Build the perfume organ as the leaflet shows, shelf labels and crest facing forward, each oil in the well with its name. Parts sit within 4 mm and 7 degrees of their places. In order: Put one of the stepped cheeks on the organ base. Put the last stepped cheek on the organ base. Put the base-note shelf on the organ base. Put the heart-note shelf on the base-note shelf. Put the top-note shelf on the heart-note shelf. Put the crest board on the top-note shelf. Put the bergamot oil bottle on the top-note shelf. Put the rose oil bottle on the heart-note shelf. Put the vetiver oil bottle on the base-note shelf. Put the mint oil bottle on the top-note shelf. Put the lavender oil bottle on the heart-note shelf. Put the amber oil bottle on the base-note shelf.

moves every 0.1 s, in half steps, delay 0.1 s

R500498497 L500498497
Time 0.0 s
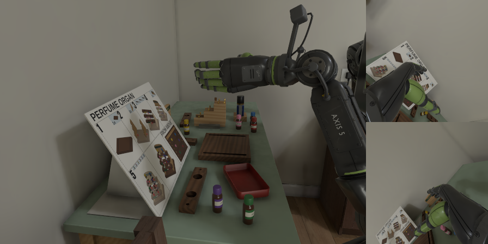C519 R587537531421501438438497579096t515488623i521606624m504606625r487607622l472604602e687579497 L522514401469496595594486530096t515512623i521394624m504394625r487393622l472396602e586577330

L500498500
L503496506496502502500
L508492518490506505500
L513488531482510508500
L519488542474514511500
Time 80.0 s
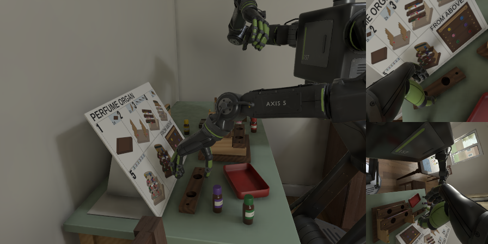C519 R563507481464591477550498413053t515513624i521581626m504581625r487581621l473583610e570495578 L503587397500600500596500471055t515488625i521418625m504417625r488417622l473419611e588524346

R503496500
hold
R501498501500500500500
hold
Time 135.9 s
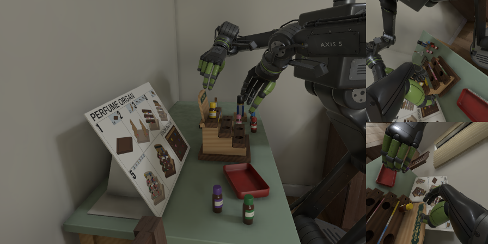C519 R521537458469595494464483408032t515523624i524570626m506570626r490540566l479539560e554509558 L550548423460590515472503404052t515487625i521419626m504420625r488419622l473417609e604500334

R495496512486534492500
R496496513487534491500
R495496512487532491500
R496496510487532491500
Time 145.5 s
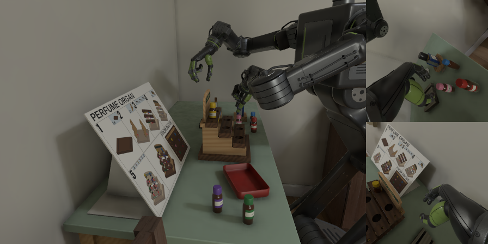C519 R518537503503598479402498478032t515523624i524570626m506570626r490540566l479539560e577512582 L560576516466590526475518405040t515480624i523425625m506426625r490460566l479461560e558534406

L504544498501500499500t500496500i500502500m500502500r500500499
L503530500t500501500m500501500r500500501
L501514499t500496500i500502500m500502499r500500499
L501502499t500500501i500501500m500501500r500500501
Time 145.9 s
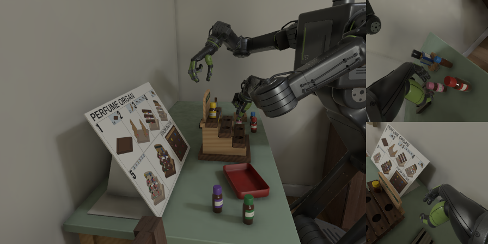C519 R518537503503598480402498478032t515523624i524570626m506570626r490540566l479539560e577512582 L560585517468591527475519405034t515477624i523428625m506427625r490460565l479461559e561539406

Lt500495500i500502500m500502500r500500499
Li500504500m500504500r500500501
Lt500495500i500504500m500504500
Li500504500m500504500
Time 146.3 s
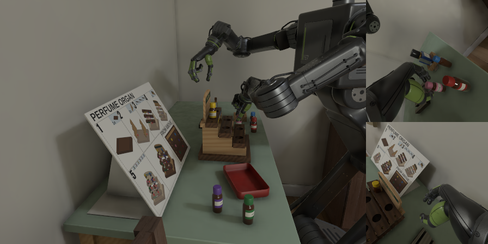C519 R518537503503598479402498478032t515523624i524570626m506570626r490540566l479539560e577512582 L560585517468591527475519405029t515474624i523430625m506430625r490460565l479461559e561539406

Lt500497500i500504500m500504500
Lt500496500i500504500m500504500
Lt500496500i500504500m500504500
Lt500496500i500505500m500504500
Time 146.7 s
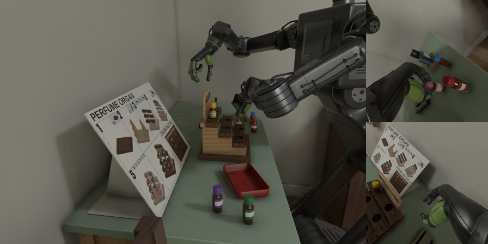C519 R518537503503598479402498478032t515523624i524570626m506570626r490540566l479539560e577512582 L560585517468591527475519405019t515470624i523435625m506435625r490460566l479461559e561539406

Lt500501500i500505500m500504500
Li500499500m500505500
Lt500495498i500501499m500500499r500500499
Lt501488497i499503499m500500499r500500498l500500498
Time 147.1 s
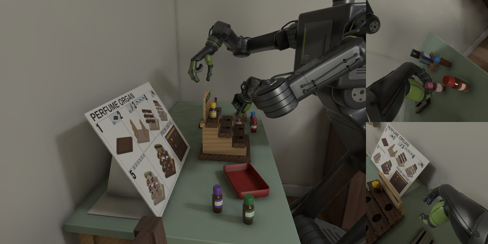C519 R518537503503598479402498478032t515523624i524570626m506570626r490540566l479539560e577512582 L560585517468591527475519405016t515470625i524439626m506439625r490460566l479461559e561539406

Lm500501499r500500497
L503488497t500492498r500500497l500500497
L503472497i499506498m500504498r500500497
L501458499r500500497l501499498
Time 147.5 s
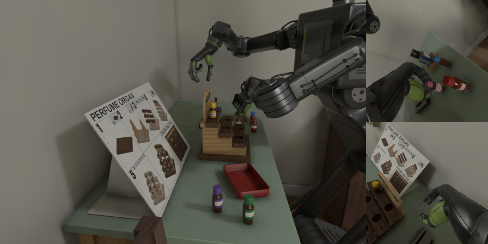C519 R517537503503598479402498478032t515523624i524570626m506570626r490540566l479539560e577512582 L560585517468591527475519405014t515466624i524437626m506437625r490460563l479461557e561539406

L503452500r500500497l501499498e483468504
L503458500t501492498m500503499r500500497l500499498
L503478500l500500498
Lr500499497l500500498
